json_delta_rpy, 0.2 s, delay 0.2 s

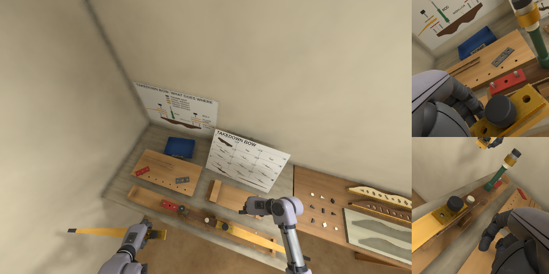R 304 -218 146, 0 1 -100, 13 99 1, 29, tips 16 16 108, 24 76 109, 5 43 74, -11 40 66, -27 38 59. L 213 264 166, 0 0 -100, -100 4 0, 33, tips 15 -24 124, 23 -71 125, 5 -71 125, -12 -43 56, -28 -40 51. Base. Head 0 58. Camera 229 0 968, 53 0 -85, 0 -100 0

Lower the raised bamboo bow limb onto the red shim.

{"left": {"grip": 0.19}, "base": {"forward": -4.7, "left": -1.3, "turn_left": -4.0}}
